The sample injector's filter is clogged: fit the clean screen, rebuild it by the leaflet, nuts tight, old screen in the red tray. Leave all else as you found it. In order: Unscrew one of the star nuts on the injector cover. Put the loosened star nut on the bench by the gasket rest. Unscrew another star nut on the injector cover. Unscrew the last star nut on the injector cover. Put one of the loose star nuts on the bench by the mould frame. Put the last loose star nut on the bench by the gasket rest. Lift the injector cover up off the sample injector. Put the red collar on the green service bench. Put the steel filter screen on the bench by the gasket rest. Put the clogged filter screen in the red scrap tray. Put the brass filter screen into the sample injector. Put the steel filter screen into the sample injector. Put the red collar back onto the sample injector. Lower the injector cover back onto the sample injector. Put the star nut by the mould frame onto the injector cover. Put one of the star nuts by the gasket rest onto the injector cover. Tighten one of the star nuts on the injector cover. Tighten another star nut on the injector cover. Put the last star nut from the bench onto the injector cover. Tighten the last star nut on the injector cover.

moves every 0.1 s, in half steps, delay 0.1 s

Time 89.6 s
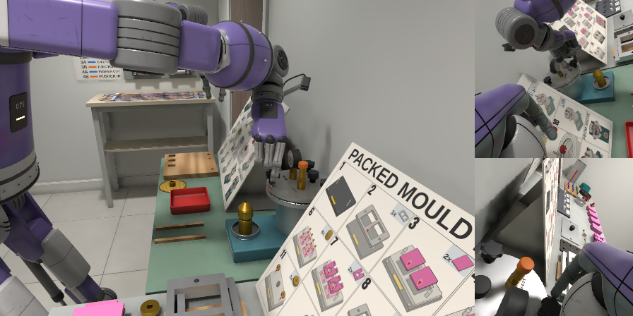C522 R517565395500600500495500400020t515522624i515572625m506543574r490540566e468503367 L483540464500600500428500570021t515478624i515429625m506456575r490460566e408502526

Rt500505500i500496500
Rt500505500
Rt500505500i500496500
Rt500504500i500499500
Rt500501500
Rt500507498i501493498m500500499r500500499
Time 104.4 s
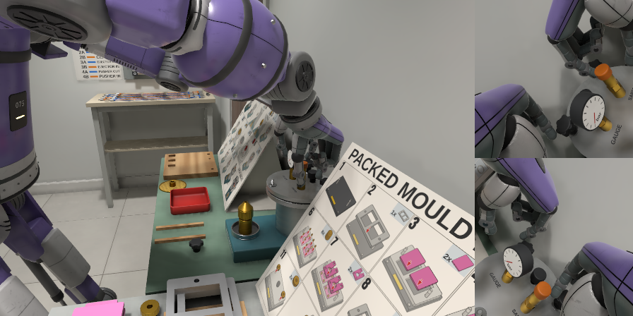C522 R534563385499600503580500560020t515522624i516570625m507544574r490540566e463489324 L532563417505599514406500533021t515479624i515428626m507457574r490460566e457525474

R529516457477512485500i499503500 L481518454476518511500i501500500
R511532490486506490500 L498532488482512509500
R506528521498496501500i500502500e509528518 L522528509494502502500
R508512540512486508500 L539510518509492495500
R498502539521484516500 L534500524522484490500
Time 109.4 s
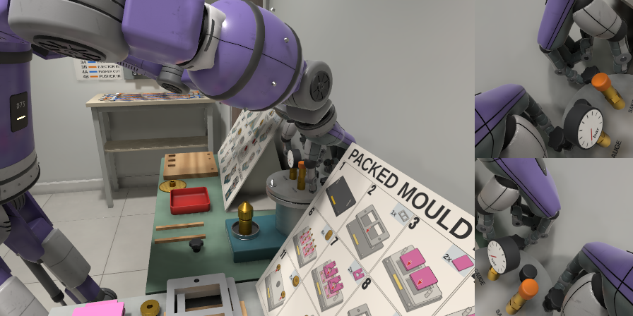C522 R538567386497600503579500561025t515522624i514580626m507544574r490540566e465494326 L535567415505599514406500533023t515479624i515424626m507457574r490460566e457526470

R485500501503498503500i502488499 L501498508506498498500
R517502511503492503500i501492499 L525500499503514501500i500501500
R537502518503490503500i499500500 L538500488501530502500
R541498506497506497500i499504500 L527498469499538503500
R537494491488524492500 L509496454499540503500
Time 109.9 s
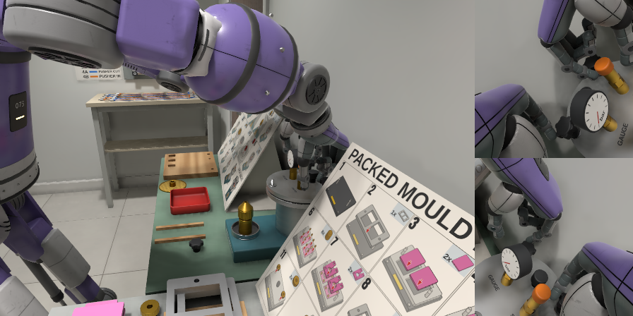C522 R537566388494600507577500564019t515522624i516568625m507544574r490540566e465497327 L537566417507598518408499540021t515479624i515428625m507457574r490460566e458525471

R521492488485534488500 L500494466499540503500
R508498497485536488500 L499498485497542503500
R499500503488534490500 L501500502497540503500e504486511
R500500504488528492500e504480518 L500500504498540505500
R501500502493518494500 L501500502498540505500
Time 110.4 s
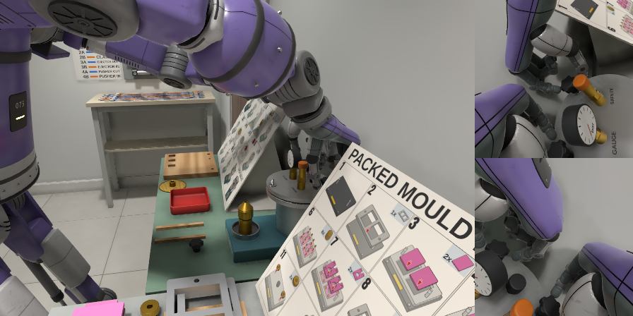C522 R542566386502600496591499542021t515522624i515572625m507544574r490540566e467488333 L538566410510599514429498570021t515479624i515428625m507457574r490460566e460522469

L499500498498538505500
L500498500499526503500
L501500502501514502500
R498500501
L500500500
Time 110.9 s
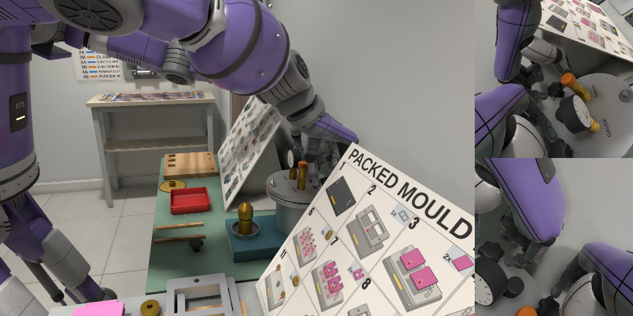C522 R543566386505600493594498534021t515522624i515572625m507544574r490540566e467487334 L538566411510599510451496587021t515479624i515428625m507457574r490460566e461520467

hold
hold
R503502486496484500500 L492502496494484502500
R504504475496468500500 L483504495491470505500
R491504488504462505500 L468504499489462506500
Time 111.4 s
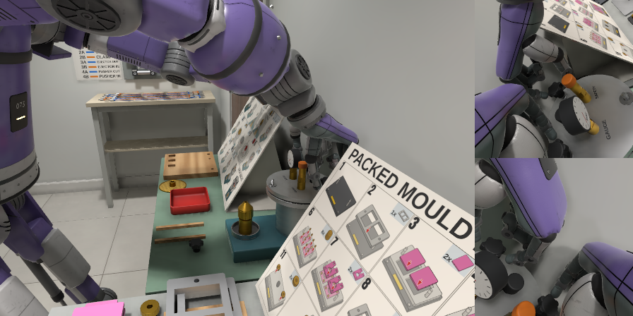C522 R543566385505599491591499541021t515522624i515572625m507544574r490540566e467487334 L537566410508599508445498583021t515479624i515428625m507457574r490460566e461520468

R472500510513466512500 L462500501489460506500
R459500511518476515500 L486502509491460505500
R452500503520486514500i501495500 L521500516496460501500
R463502499515492512500i501490500 L528500524504460499500
R486502503507496508500i501487499 L517500534511460496500
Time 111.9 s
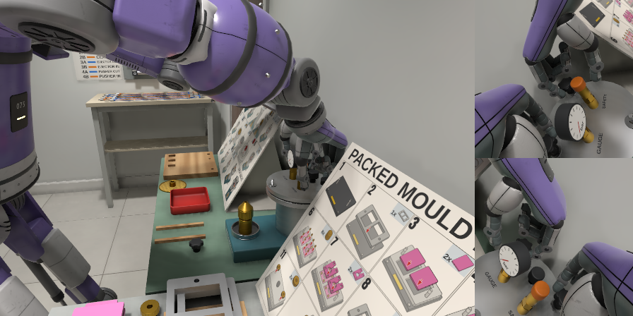C522 R535566386497600505580499560025t515522624i515580626m507544574r490540566e464492325 L535566411503600504420500560023t515479624i516425626m507457574r490460566e458525473

R515502512502494506500i500489499 L494500534514462493500i500506499
R534500517501492502500i500493499 L476498528514464493500i500508499
R540498504497506497500 L480482514509474497500i501509499
R539496490490524491500i499500500e511474530 L490466495500488500500i501508499
R526494488485534488500i499502500 L486470462487504505500i501506499
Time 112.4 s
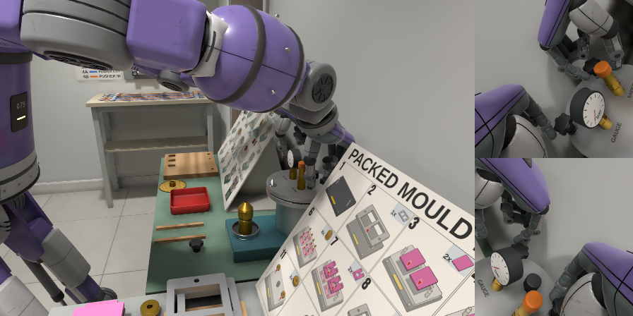C522 R540566388495600505580500560019t515522624i516566625m507544574r490540566e465497328 L533564418505599513406500534021t515479624i515429625m507457574r490460566e457526475

R509498495485536488500i499502500 L475492439478516510500i500499500
R498502501486534490500i499502500 L481520454476518511500i500497501e495512498
R499500503488528492500i500503500e504482518 L497534486481512507500
R501498502493516494500 L522528513496502501500
L539512518511492496500
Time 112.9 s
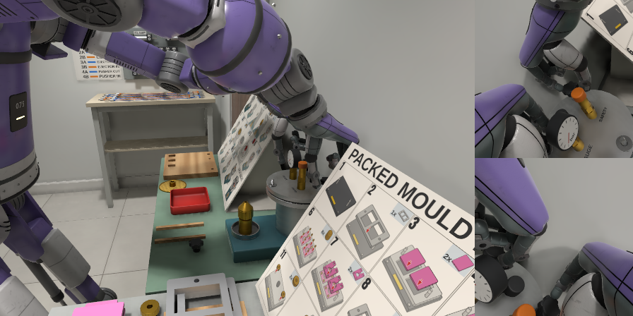C522 R542566386504600493593499536020t515522624i515570625m507544575r490540566e467486335 L530566409499600497410500543021t515479624i516429626m507457574r490460566e456527474

R502498499499502498500 L536498523522484490500i499498500
R500502500 L520500537527480488500
L497500544524482491500i498501499
L478500538517488494500i498505499
L483500523511492496500i499507499
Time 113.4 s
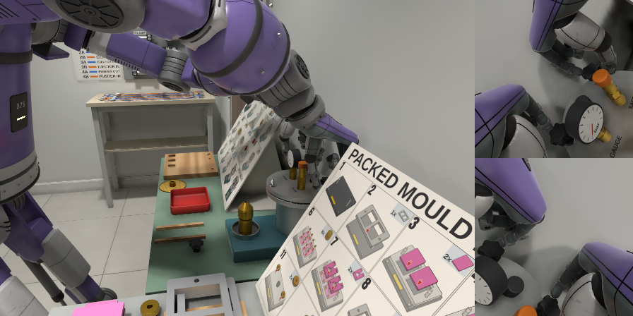C522 R543566386505600493594498534021t515522624i515571625m507544575r490540566e467487335 L535566416505599515405500532024t515479624i515423626m507457574r490460566e458525471

L500500511506498498500i500506499
L523500500504514499500i501502500
L536500489501532502500i501500500
L527498469499540503500
L510496453499540503500
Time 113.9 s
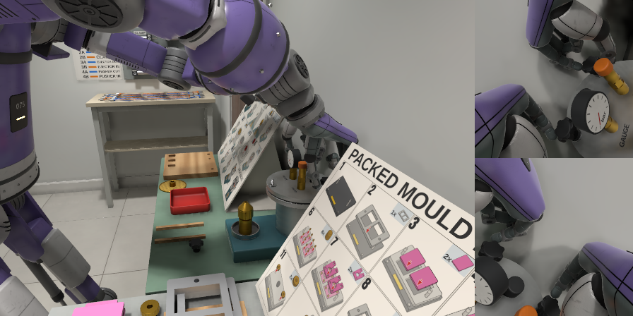C522 R542566386505600493594498534021t515522624i515571625m507544575r490540566e467487335 L538566417508598518410499544021t515479624i515429625m507457574r490460566e458524472

L499496464499540503500
L500498487497540503500
L501500502498540505500
L501500504498540505500
L500498500498540505500
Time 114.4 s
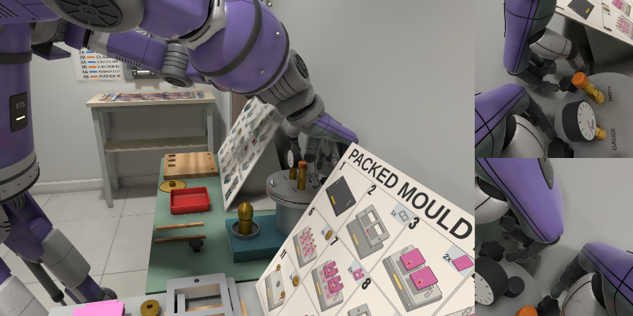C522 R542566386505600493594498534021t515522624i515571625m507544575r490540566e467487335 L538566411510599513431497573021t515479624i515429625m507457574r490460566e460522469

L500500500498538505500
L500500500499526503500
L499502503500514500500
hold
hold
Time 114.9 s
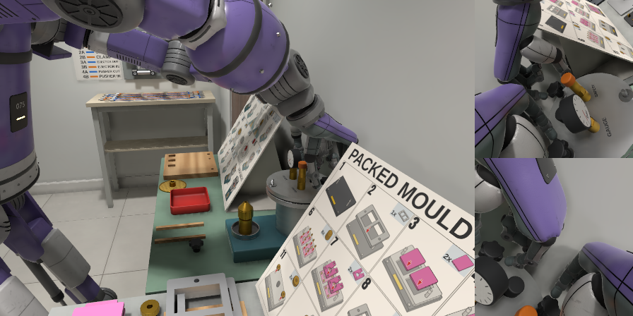C522 R542566386505600493594498534021t515522624i515571625m507544575r490540566e467487335 L538566411511599510451497587021t515479624i515429625m507457574r490460566e461520467

hold
R501502497501484502500 L502500499497484503500
R499504496502468506500 L500500500493468505500e497500510
R482504496507464508500 L487502494489462506500
R463502499515466512500 L476502494489462506500
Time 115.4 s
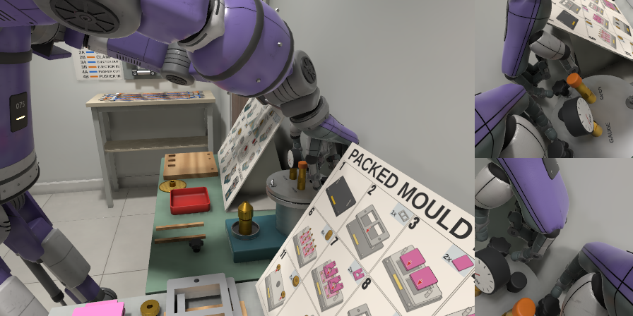C522 R542566386503600494588500547021t515522624i515571625m507544575r490540566e467488333 L538566411507599508439498579021t515479624i515429625m507457574r490460566e461520468

R457500494517476511500i500499500 L486502509493460505500
R462500489514486510500 L506498528500460500500
R475500495509494507500i501490499 L507498531505462496500
R490502502505496507500i501488499 L497500531509462495500
R516500513504492505500 L481502524512460493500
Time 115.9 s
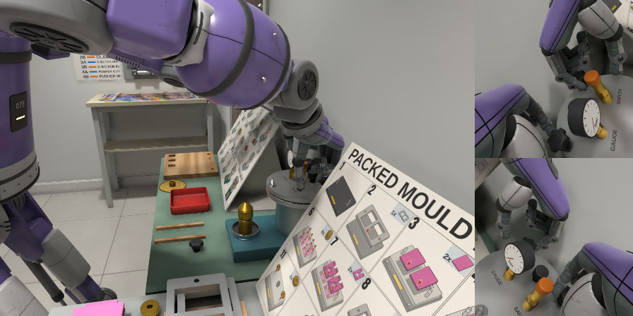C522 R534566386496600506579500561022t515522624i515573625m507544575r490540566e463492323 L536566414504600507416500554023t515479624i515424626m507457574r490460566e458523473

R536500517501490502500i500496500 L473502519514462493500i500506500
R542500504497506497500 L483502511513472495500i500507500
R537498491488526492500i499502500 L502502506509484497500
R524496489485536488500i499503500e509448524 L522500496506506498500i500501500
R509498495485536488500i499503500e506448523 L533500486503528501500i500499500
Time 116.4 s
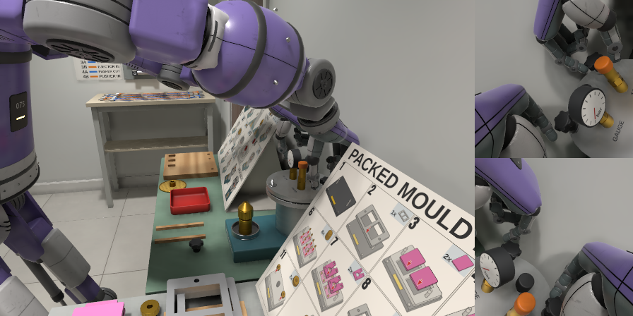C522 R542566387498600502584501555020t515522624i516570625m507544575r490540566e466495330 L534566419506598518405500531020t515479624i515430626m507457574r490460566e457525474

R499500503488532490500e505466519 L526498467501540502500i500498500
R498500505488528492500 L511496455499542503500
R499500503493518494500 L500500466499542503500
L500498487497540503500
L500498500498538505500
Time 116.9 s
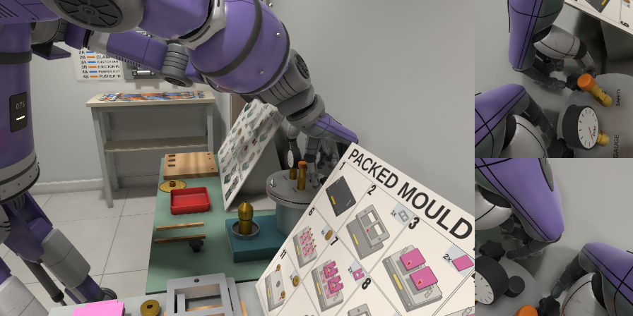C522 R542566386505600493594498535021t515522624i515571625m507544575r490540566e467486335 L538566411510598515422498562021t515479624i515428626m507457574r490460566e460522469

L501498502498540505500
L501500502498540505500
L500502500498538505500
L500500500499526503500
L500500500500516500500
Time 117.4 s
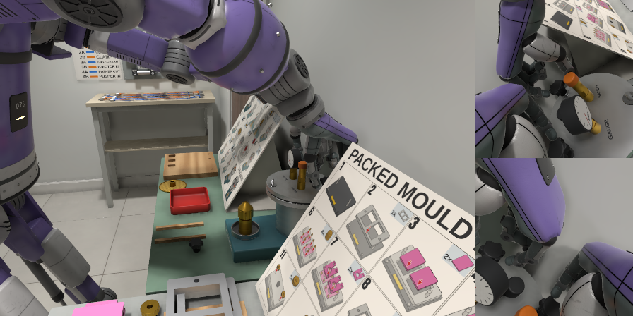C522 R542566386505600493594498535021t515522624i515571625m507544575r490540566e467486335 L538566411510599510447497585021t515479624i515428626m507457574r490460566e461520468

hold
hold
hold
Rt500505500i500496500 Lt500496501i500506500
hold
Ri500496500 Lt500496500i500506500
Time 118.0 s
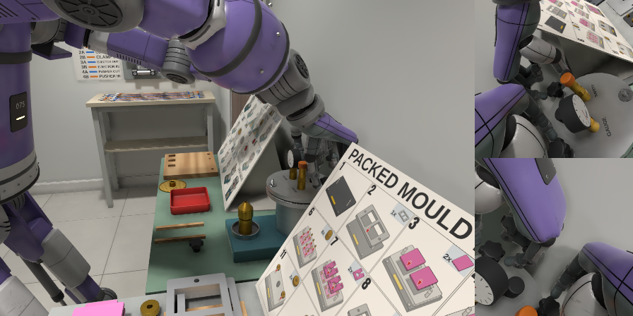C522 R542566386505600493594498535018t515524624i515570625m507544574r490540566e467486335 L538566411511599510451497587018t515477624i515431626m507457574r490460566e461519468

Rt500504500i500496500 Lt499495500i500506500
Ri500496500 Lt500495500i501506500
Rt500503500i500501500 Lt500496499i500505499
Rt500505499i501494499m500500499 Lt501489497i501511496m500500498r500500498
Rt501511497i502487497m500500497r500500497 Lt502483495i503517494m500500497r500500497
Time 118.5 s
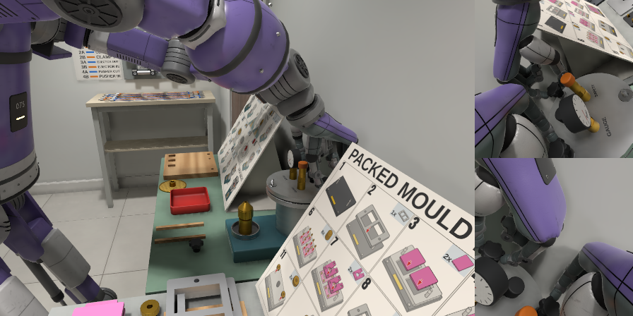C522 R542566386505600493594498535013t515528624i515568625m507544574r490540566e467486335 L538566411511599510451497587013t515474625i515435626m507457574r490460566e461519468

Rt502517495i503481494 Lt502481494i503518493m500500497r500500497
Rm500500497r500500497 Lt502480494i503518494m500500497r500500497
R499502498498490501500t501518494i502482494m500500497r500500497 L500500500500488500500m500500497r500500497
R499502498499468503500m500500497 L500500500500468500500m500500497r500500497e497496510
R499500498501452502500m500500497r500500497 L502500499500454500500m500500497r500500497
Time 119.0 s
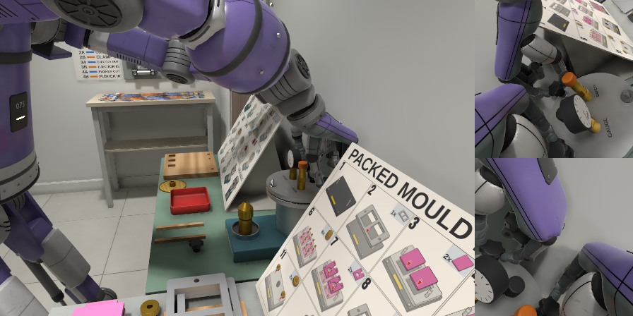C522 R542566386505600493592498540010t516529624i515565625m507544570r490540561e467486335 L538566411510599510446497584011t515473624i515437625m507457569r490460561e461520468

R499500498500448500500t501517495m500500497r500501497 L502498499500448500500
R499500498500448500500 L501500497500448500500m500500497r500499497
R499500498500446500500m500500497r500501498 L502500499500448500500
R499500498500446500500 L501498497500446500500m500500497
R499500498500446500500m500500497r500501498 L501498497500448500500i503517494m500499498r500499499
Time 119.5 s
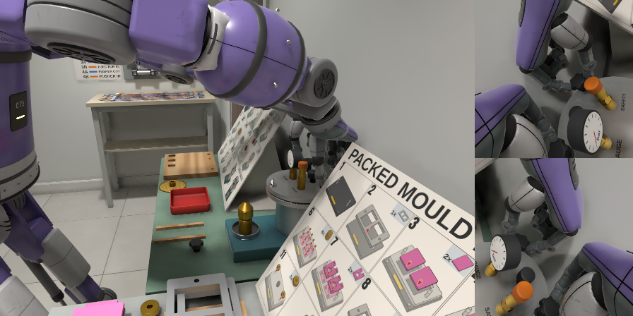C522 R542565386507600496564499577010t516530624i515565625m507544565r490542558e466495330 L538566411504599514414496551011t515473624i515437625m507456565r490459557e461520468

R499498498500458500500 L502498499500460500500
R499496498500476500500 L502496499500478500500
R499496498 Lt503481494r500499499
L499496498
hold
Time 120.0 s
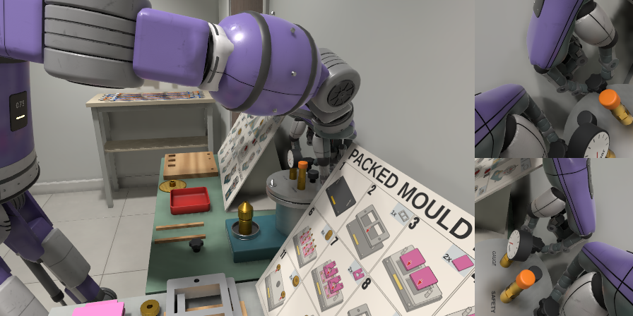C522 R542565386508600498543498590010t516530624i515565625m507544563r490542556e466502333 L538565411500599514404496529011t515473624i516438625m507456563r490457556e461520464

hold
R500498500
R500492500 L502494499
R500482500 L502486499
R492462496500504500500 L496466500
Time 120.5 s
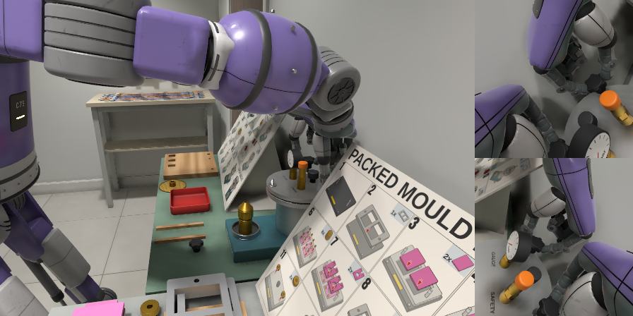C522 R542564386508600498544499590010t516530624i515565625m507544563r490542556e466502333 L538564411500599514404496529012t515473624i516438625m507456563r490457555e462520464

R483436494500508500500e491448459 L487444499500498500500
R459434487500514500500e480434435 L462440501501496502500
R427454480500520500500e466432414 L431456504500494504500e493492543
R403492474500524500500e454444410 L409486508500494504500e482508549
R396520472501522502500e454458423 L403518508501494504500e476524545
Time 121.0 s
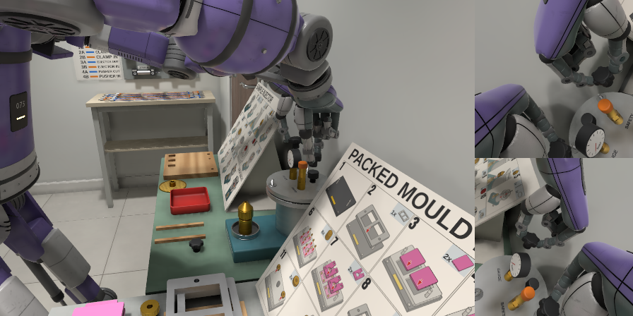C522 R532551383509600496554499584010t516530624i515565625m507544563r490542556e462489320 L528553411499599514404495526011t516473624i516437625m507456563r490457555e462517470

R396542472501522502500 L402542506502494506500t503481494
R401558475501520502500 L408558506502494506500
R406564477503518501500 L415566506500494504500
R411570478501518502500 L421572506500494504500
R415576478501518502500 L427580506
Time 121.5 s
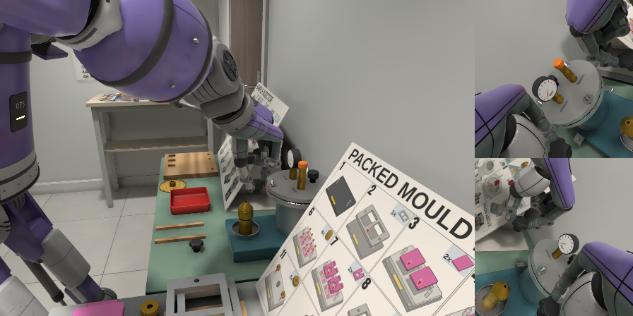C522 R506564376508600496568498573010t516530624i515565625m507544563r490542556e451485303 L505565413496599514402493521011t517473624i516437625m507456563r490457555e454526480

R422580480500518500500t500517495m500501499r500501500 L435586503501496504500
R431586481500516500500 L446592503501496504500e466538511
R435594481500516500500 L454596502501496504500e468536505
R449596485500514500500 L467596504e468534501
R467594491500512500500 L482590503499498503500e473532495
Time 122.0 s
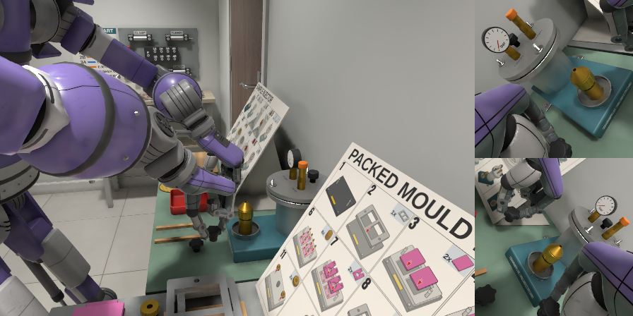C522 R487586371506600494579498562010t514529624i515565625m507545562r490543556e442503296 L490588414492599515402490518011t517473624i516437625m507456563r490457555e445537483

R484576497500508500500 L492570501e481524494
R493552498 L498546501
R500528500 L500524500
R500510500
hold
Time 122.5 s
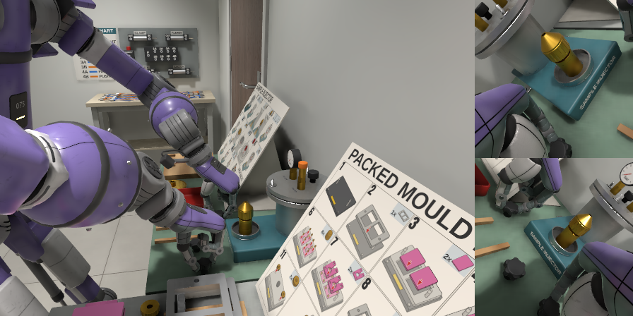C522 R484601371506600494582498558010t514529624i515565625m507545562r490543556e440515297 L488601415492599514402489517011t517473624i516437625m507456563r490457555e440543482

hold
R500502500
Rt501509498i501491498 Lt501490498i501509498
Rt501500500i500499500 Lt500499500i500501500
Rt500499500i500501500 Lt500501500i500499500
R502502499t500499500i500501500 Lt500501500i500499500
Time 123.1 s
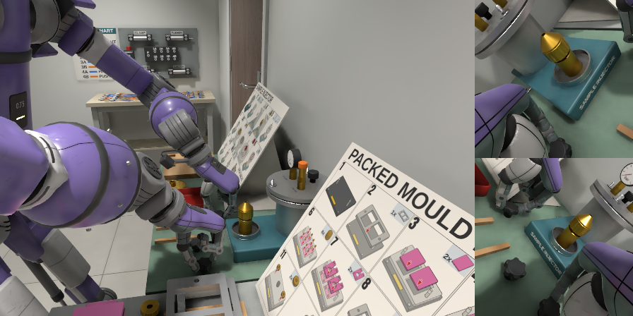C522 R484601371506600494582498558012t514529624i515566625m507545562r490543556e440515297 L488601415492599514402489517012t517473624i516436626m507456563r490457555e440543482

Rt500498500i500502500 Lt500502500i500498500
Rt500498500i500503500 Lt500503500i500498500
Rt500494500i500506500m500499504r500498504 Lt499506500i500493500m500501504r500501504
Rt501495500i500504500m500498507r500499505 Lt499504500i500494500m500500506r500501505
R500488500t501497500i500502500m499499508r500499505 L500486500t499501500m499500506r500501505
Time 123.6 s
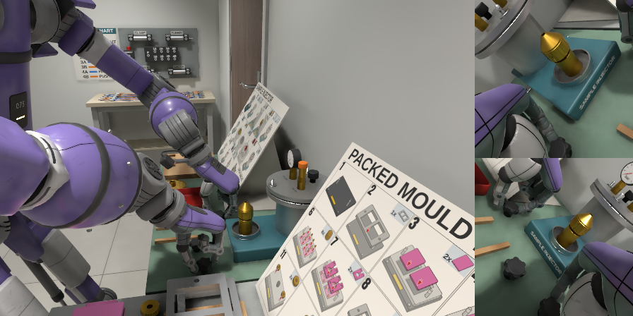C522 R484601371506600494582498558017t514525624i515570625m507545563r490543557e440515297 L488601415492599514402489517018t516477624i515432626m507456564r490458556e440543482

R500464500m499500507r500499505 L500458500m499500506r500501506
R504440492501502502500m500500505r500499505e498458484 L506428498500506500500m500501505r500501505
R511422479503504503500m500500502r500499504e490442474 L509406497500514500500m500500502r500501504
R517416466503506503500m500500502e479436467 L521396494499522498500m500500502
R519418459503506503500 L530400489497528499500
